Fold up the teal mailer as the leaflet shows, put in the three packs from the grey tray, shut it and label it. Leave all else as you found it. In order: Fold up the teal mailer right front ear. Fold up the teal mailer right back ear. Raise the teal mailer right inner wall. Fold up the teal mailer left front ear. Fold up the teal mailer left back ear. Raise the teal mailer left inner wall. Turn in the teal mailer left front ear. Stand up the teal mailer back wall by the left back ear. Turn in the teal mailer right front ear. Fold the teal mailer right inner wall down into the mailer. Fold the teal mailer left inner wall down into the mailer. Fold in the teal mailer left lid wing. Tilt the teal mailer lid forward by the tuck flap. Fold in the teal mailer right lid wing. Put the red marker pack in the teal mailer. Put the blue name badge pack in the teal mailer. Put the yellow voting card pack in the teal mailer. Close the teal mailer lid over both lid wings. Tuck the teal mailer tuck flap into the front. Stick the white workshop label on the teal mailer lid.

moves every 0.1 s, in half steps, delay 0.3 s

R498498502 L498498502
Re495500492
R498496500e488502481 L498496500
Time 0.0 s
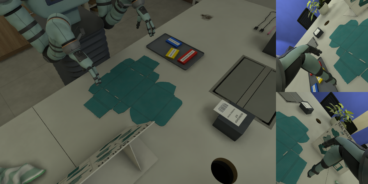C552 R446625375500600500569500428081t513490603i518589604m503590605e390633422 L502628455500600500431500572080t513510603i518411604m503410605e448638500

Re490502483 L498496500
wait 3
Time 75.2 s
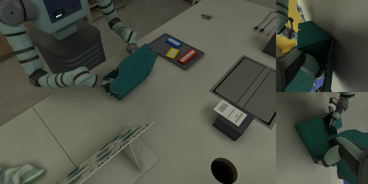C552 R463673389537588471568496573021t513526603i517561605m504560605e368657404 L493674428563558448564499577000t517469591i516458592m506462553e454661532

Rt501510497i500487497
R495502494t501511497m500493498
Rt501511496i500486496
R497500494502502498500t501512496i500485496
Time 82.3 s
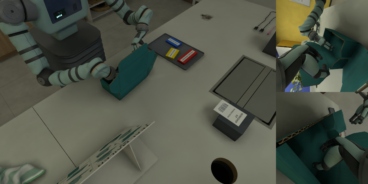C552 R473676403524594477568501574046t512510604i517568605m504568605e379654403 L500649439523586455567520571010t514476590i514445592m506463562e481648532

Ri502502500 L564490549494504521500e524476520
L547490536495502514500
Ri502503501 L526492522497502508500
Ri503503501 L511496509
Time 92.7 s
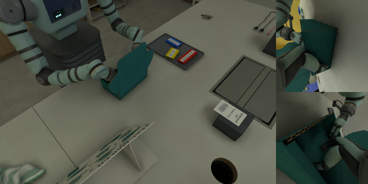C552 R473677403526594478568498573046t512510604i518569605m504568605e379654403 L498674428555569453567497574006t511470604i518452605m503451604e459660526

L491468511t499502500m500499500
L484450519t499505500i500496500m500495500
L480434526498500502500t500511500i500488500m500487500e507498509
Ri504501501 L490442529499492516500t501516500i499480500m500482500
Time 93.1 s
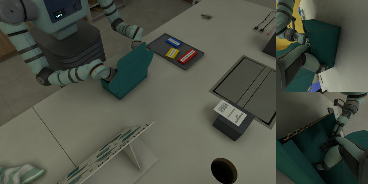C552 R473676403526594478568498573046t512510604i518569605m504568605e379654403 L497669429556567451568498574009t511472604i518450604m503450604e459660527

L504458528499482534500t502514500i500484500
Ri503501501 L516472525498476546500i500492501m500492501
L522482524496474551500
L524486524496474551500
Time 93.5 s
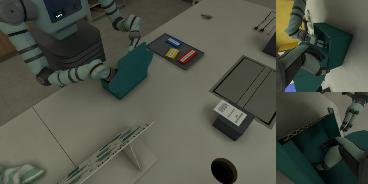C552 R473676403526594478568498573046t512510604i518569605m504568605e379654403 L495657435550573454562507578040t511486604i518433605m503434605e462659529

L526488526498474552500e514494503
L528488526498472552500
L528490524498472552500
L528492522497472552500
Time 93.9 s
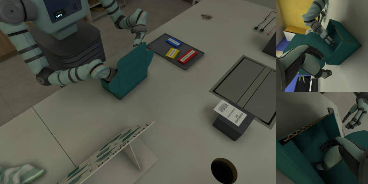C552 R473676403526594478568498573046t512510604i518569605m504568605e379654403 L499655441526588460538528588046t512490604i518431606m503431605e465658530

L528492520496472551500
L527494516498474550500
L529496508498474552500e512494497
Ri503502501 L532496499498472552500
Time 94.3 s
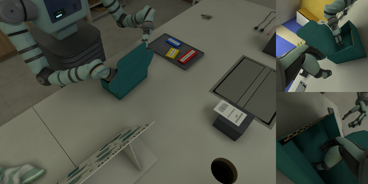C552 R473676403526594478568498573046t512510604i518569605m504568605e379654403 L504653445501592461509539592046t512490604i518431606m503431605e468656532

L535498491498472550500
L540500476496472551500
L543502460496472551500
L542506452498472552500
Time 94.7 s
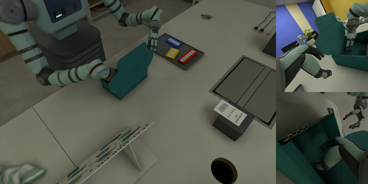C552 R473676404526594478568498573046t512510604i518568606m504568605e378654403 L511652446470585457470535589046t512490604i518431606m503431605e472654531

L540506450498472550500e514492449
L538506449496472551500
L532506447498474548500
Ri503503500 L509504443499480534500
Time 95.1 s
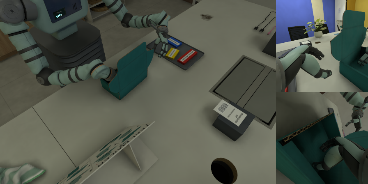C552 R473676404526594478568498574046t512510604i518568606m504568605e378654403 L520653436449567447441518579046t512490604i518431606m503431605e477652522

L485502443500488520500
L476502456501494508500
L475500472500498502500
L476498498
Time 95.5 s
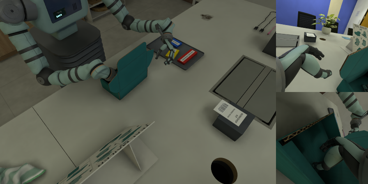C552 R473677404526594478568498574046t512510604i518569605m504568605e378654403 L522653424440551438428500569046t512490604i518431606m503431605e478650513

L473498518
L470500527e474518520
L466502527t501501501
L464502521500500500500
